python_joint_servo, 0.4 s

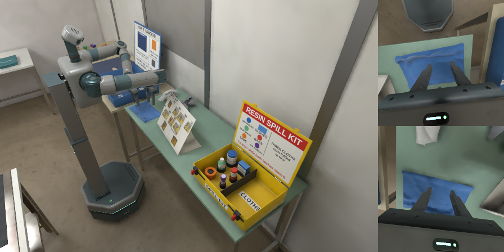R joints 85 11 -111 93 -91 70 76, 539 15 938, -9 -1 -100, 12 -99 0, 60. L joints 88 21 -118 127 -115 71 -67, 426 69 949, 8 0 -100, -1 100 0, 60. Torso joints 855. Base. Camera -176 -1662 2094, 43 65 -63, 82 -57 -4
right.servo_j([1.490, 0.190, -1.935, 1.631, -1.594, 1.217, 1.327])
right.gripper.move(0.060)
left.servo_j([1.530, 0.374, -2.054, 2.225, -2.007, 1.243, -1.178])
left.gripper.move(0.060)
torso.move(0.855)
base.move(0.000, 0.000, 0.000)

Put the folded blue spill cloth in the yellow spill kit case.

right.servo_j([1.447, 0.175, -1.946, 1.584, -1.628, 1.184, 1.405])
left.servo_j([1.451, 0.272, -2.056, 2.119, -2.047, 1.239, -1.155])
